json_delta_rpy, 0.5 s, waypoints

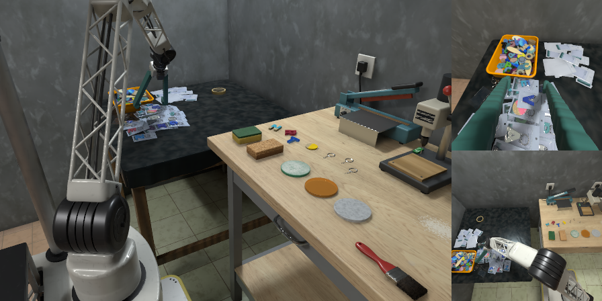R 483 969 802, -6 62 -78, 100 -1 -9, 126. Camera 70 -760 1421, 39 79 -47, 89 -46 -2

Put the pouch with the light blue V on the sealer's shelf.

{"arm": {"grip": 0.52}}
